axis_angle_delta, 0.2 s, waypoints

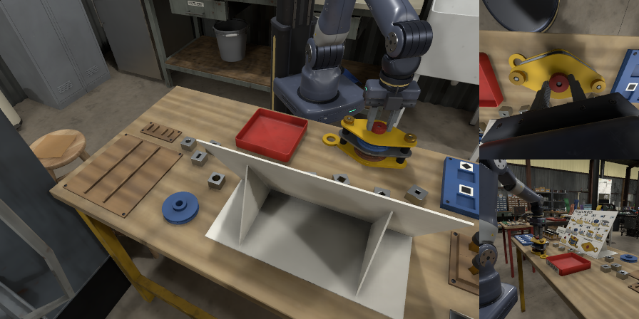R 470 -95 104, 1 0 -100, 51 86 0, 37. Camera 916 -630 607, -67 22 -70, 36 93 -6

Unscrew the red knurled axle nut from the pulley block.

position: -0.1 0.1 0.0; rotation: -0.01 0.01 1.00 56.3; gripper: 0.0
